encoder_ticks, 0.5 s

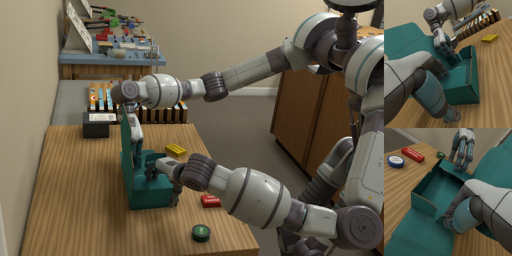R joints 72 26 -44 70 83 -85 -62, 781 -113 856, -8 0 -100, 0 100 0, 0, tips 20 48 152, 25 64 155, 9 56 78. L joints 49 35 -27 97 80 -61 -44, 724 129 879, 14 -30 -94, -39 86 -34, 96, tips 21 0 153, 30 -116 154, 6 -116 155. Torso joints 491. Base. Camera 949 1169 1610, -25 -87 -43, -97 24 9
2870,2344,1543,2841,2991,1084,1347,0,20,48,152,25,64,155,9,56,78,2606,2451,1744,3148,2961,1354,1551,96,21,0,153,30,-116,154,6,-116,155,491,0,0,2048

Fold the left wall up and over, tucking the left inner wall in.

2870,2343,1543,2840,2990,1084,1346,0,25,75,141,31,36,141,9,56,78,2641,2428,1744,3062,3065,1292,1402,96,22,1,153,30,-116,154,6,-116,154,491,0,0,2048
